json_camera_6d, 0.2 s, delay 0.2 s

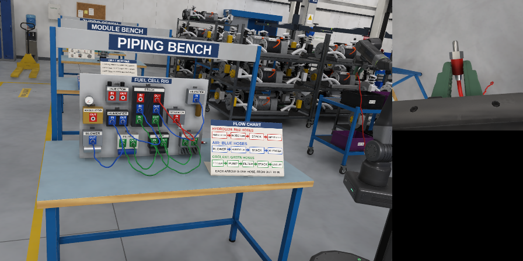R 1024 -366 2172, -5 61 79, 99 12 -3, 15. Base. Camera 753, 11 -95 -30
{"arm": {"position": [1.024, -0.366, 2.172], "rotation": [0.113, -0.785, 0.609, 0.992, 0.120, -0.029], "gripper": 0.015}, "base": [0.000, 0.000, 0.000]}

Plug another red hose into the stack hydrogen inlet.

{"arm": {"position": [1.024, -0.366, 2.171], "rotation": [0.112, -0.785, 0.610, 0.992, 0.119, -0.030], "gripper": 0.000}, "base": [-0.035, 0.099, -0.169]}
